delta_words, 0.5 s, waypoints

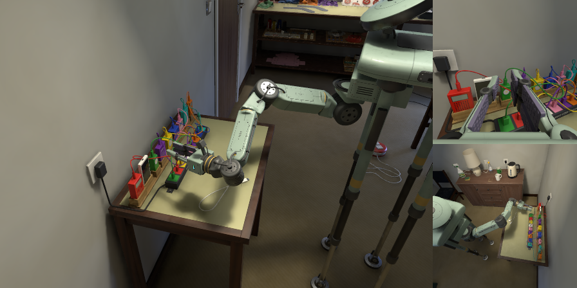R -153 698 928, -83 5 56, 56 1 83, 24. Base. Camera 872, 0 58 81, 100 0 0

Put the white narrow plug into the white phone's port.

R right 10 up 8 near 8 tipaway 0 B500500500
